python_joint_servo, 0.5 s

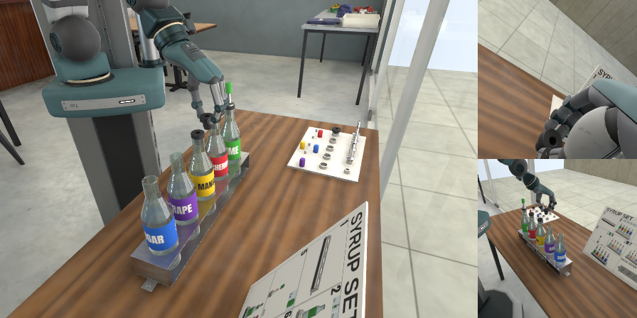R joints -38 4 131 7 1, 404 291 274, 0 1 -100, 79 61 0, 21, tips 15 29 124, 24 64 125, 6 65 125. Torso joints 628. Base. Camera 935 236 506, -82 18 -54, 22 97 -1
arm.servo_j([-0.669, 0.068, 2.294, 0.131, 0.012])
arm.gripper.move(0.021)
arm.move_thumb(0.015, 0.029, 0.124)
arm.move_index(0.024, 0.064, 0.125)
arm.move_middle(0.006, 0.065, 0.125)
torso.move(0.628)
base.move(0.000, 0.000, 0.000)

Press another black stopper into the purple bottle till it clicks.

arm.servo_j([-0.489, 0.088, 2.335, 0.068, -0.003])
arm.gripper.move(0.006)
arm.move_thumb(0.016, 0.045, 0.120)
arm.move_index(0.023, 0.056, 0.123)
arm.move_middle(0.006, 0.056, 0.122)
